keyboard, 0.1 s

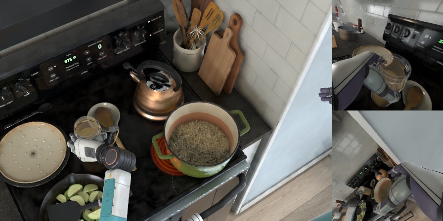R 464 916 630, -95 29 -13, -4 30 95, 93, tips 15 -10 122, 21 103 119, 4 105 123, -13 105 119, -28 101 98. L -232 1216 697, -9 63 77, 99 0 11, 88, tips 15 4 123, 20 -102 120, 4 -97 123, -12 -96 120, -28 -95 102. Camera 1330, 2 84 55, 100 -2 0

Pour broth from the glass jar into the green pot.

R> s1 L> a1 s2 x15
